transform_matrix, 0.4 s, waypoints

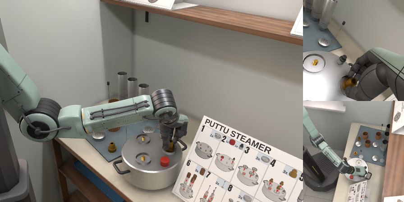R 48 -592 141, -1 -1 -100, 64 -77 0, 24, tips 19 35 148, 31 77 150, 9 78 150, -13 49 79. Base. Camera -641 -213 752, 80 -35 -49, -38 -92 3
matrix: 0.771 0.636 -0.006 0.048 0.636 -0.771 -0.006 -0.592 -0.008 0.001 -1.000 0.141; gripper: 0.024; thumb: 0.019 0.035 0.148; index: 0.031 0.077 0.150; middle: 0.009 0.078 0.150; ring: -0.013 0.049 0.079
base: 0.000 0.000 0.000

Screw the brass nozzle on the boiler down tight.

matrix: 0.279 0.960 -0.001 0.048 0.960 -0.279 0.000 -0.592 0.000 -0.001 -1.000 0.141; thumb: 0.019 0.034 0.148
base: 0.000 0.000 -0.001
